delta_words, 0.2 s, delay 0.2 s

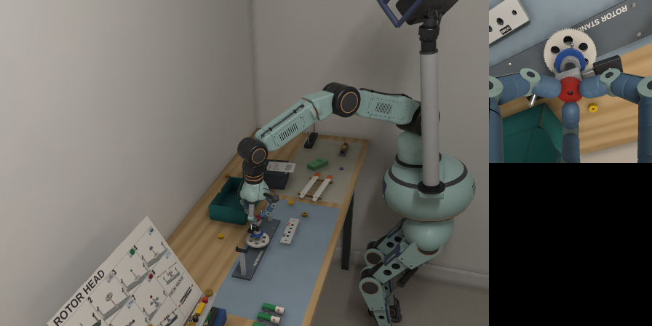R -12 918 1279, 0 100 -1, -97 0 -25, 20, tips 0 -19 132, 16 9 132, -15 9 132. Base. Camera 1040, -3 48 88, 100 6 0

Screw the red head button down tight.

R down 1 near 1 cw 56 close 15t500506497i492497496m508494494 B500500500
